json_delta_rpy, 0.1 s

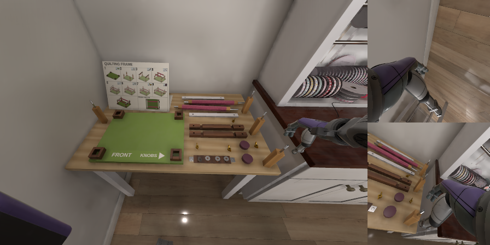R 491 -309 953, 0 0 -100, 100 -6 0, 61, tips 15 9 124, 24 85 126, 6 84 125, -10 40 66. L -196 246 483, -65 -65 -40, 31 -70 64, 96, tips 15 12 123, 21 -106 124, 4 -106 125, -13 -107 122. Base. Head 13 47. Camera 159 18 1327, 66 15 -73, 22 -97 0

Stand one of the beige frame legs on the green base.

{"right": {"position": {"x": 0.4, "y": -0.1, "z": -13.7}, "rotation": {"roll": 0.0, "pitch": 0.0, "yaw": 0.3}, "grip": 0.53, "index": {"index_x": 0.0, "index_y": -1.0, "index_z": 0.0}}}
